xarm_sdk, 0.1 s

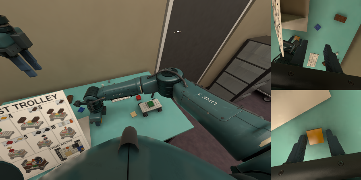R 357 191 14, -2 17 -98, 99 11 0, 43. L 410 348 317, 0 0 -100, 96 28 0, 36. Base. Head -3 46. Camera 110 -5 501, 70 -4 -72, -5 -100 0
right.set_servo_cartesian([357.1, 190.9, 13.6, -179.9, -10.0, 96.3])
right.set_gripper_position(331)
left.set_servo_cartesian([410.3, 348.5, 317.3, -179.9, -0.2, 106.4])
left.set_gripper_position(275)
base.move(0.0, 0.0, 0.0)
head.move(-3.0, 45.7)

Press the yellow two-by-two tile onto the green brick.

right.set_servo_cartesian([355.6, 189.8, 10.6, -180.0, -10.0, 96.4])
right.set_gripper_position(50)
left.set_servo_cartesian([410.5, 348.7, 317.1, -179.9, -0.2, 106.4])
base.move(-0.1, -0.2, 0.0)
